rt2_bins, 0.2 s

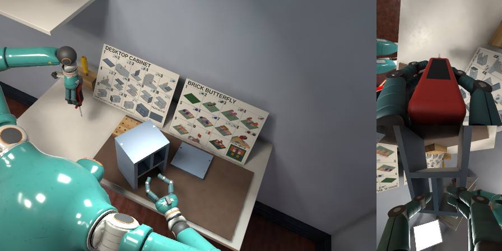R 320 -163 164, 46 89 -1, -89 46 0, 30, tips 0 -24 145, 12 22 146, -12 23 146. L 394 335 230, -2 -1 -100, 90 43 -2, 35, tips 0 25 144, 12 -27 146, -12 -27 146. Base. Camera -125 -449 1284, 54 24 -80, 56 -82 13

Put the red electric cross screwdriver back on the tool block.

0 128 128 128 128 128 128 194 128 128 128 128 128 128 128 128 128 128 128 128 128 128 128 215 128 128 128 128 128 128 128 128 128 133 153 111
